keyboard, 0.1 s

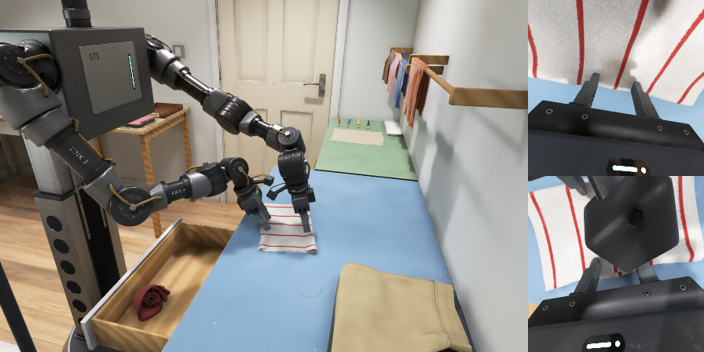R 11 592 926, 49 87 -1, -3 0 -100, 53. L 137 594 920, 25 97 -1, 4 0 100, 54. Base. Camera 1410, 0 42 91, 100 0 0

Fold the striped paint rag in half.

R> x1 L> x1
